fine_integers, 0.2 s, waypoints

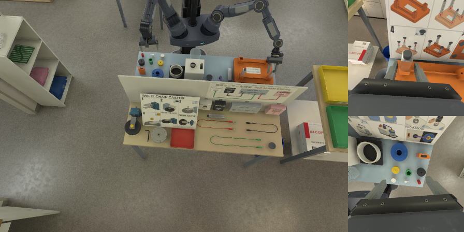R 373 -413 254, 0 0 -100, 0 -100 0, 110. L 615 548 112, 73 -14 -67, -19 -98 0, 44. Base. Camera 1451 -338 1570, -36 3 -93, 12 99 -1
37284,-41257,25363,-31414,0,35,11000,61468,54797,11233,27856,-2647,12452,4371,0,0,0

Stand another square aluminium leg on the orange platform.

37259,-41269,25359,-31406,0,15,11000,57976,54715,13239,27966,-2678,12298,4371,-1,-12,-2
